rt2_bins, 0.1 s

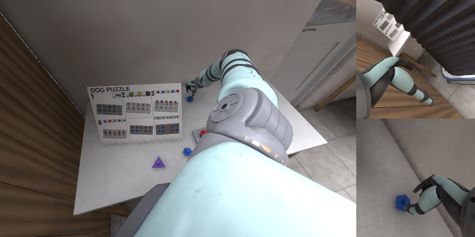R 370 -681 822, 0 1 -100, 94 -35 0, 24, tips 13 14 104, 13 64 105, 5 36 62. L 68 329 815, 0 0 -100, -62 79 0, 81, tips 13 10 103, 18 -89 104, 3 -90 105. Base. Head -55 52. Camera 50 -62 1475, 33 -50 -80, -82 -57 3

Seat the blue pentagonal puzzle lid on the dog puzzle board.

0 127 128 127 128 128 128 180 128 128 128 128 128 128 128 128 128 128 128 128 128 128 128 0 128 128 128 128 128 128 128 128 128 128 128 128 128 128
